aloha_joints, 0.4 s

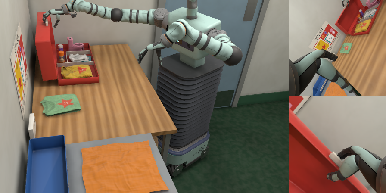R joints 72 65 -25 54 57 -60 42, 728 -550 1074, 41 -19 -89, 81 -36 46, 50, tips 13 8 105, 18 71 105, 3 71 105. L joints 88 73 -47 93 121 -84 20, 586 224 1102, 11 0 -99, -70 71 -8, 81, tips 12 11 103, 18 -89 104, 4 -89 106. Torso joints 191. Base. Camera 1388 1075 1671, -57 -62 -55, -76 64 7
[1.535, 1.276, -0.814, 1.615, 2.110, -1.462, 0.344, 1.00, 0.012, 0.011, 0.103, 0.018, -0.089, 0.104, 0.004, -0.089, 0.106, 1.261, 1.139, -0.444, 0.949, 0.996, -1.055, 0.731, 0.62, 0.013, 0.008, 0.105, 0.018, 0.071, 0.105, 0.003, 0.071, 0.105, 0.191, 0.000, 0.000, 0.000]

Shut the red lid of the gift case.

[1.534, 1.276, -0.814, 1.615, 2.109, -1.462, 0.344, 1.00, 0.012, 0.010, 0.104, 0.018, -0.088, 0.105, 0.004, -0.089, 0.106, 1.228, 1.186, -0.419, 1.061, 1.085, -1.202, 0.798, 0.39, 0.013, 0.017, 0.104, 0.018, 0.065, 0.105, 0.003, 0.066, 0.104, 0.191, 0.000, 0.000, 0.000]
